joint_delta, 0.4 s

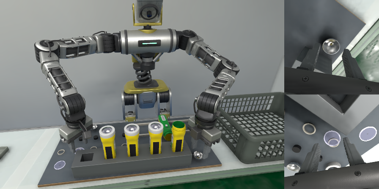R joints 93 52 -120 89 91 -73 -13, 435 -341 56, -14 -13 -98, 76 -65 -2, 47. L joints 67 22 -76 69 -111 86 -25, 528 126 56, 0 0 -100, 94 34 0, 47. Torso joints 462. Base. Camera 957 -138 520, -89 10 -44, 12 99 -2

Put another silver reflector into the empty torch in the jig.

L486494493484492480494500 B500500500
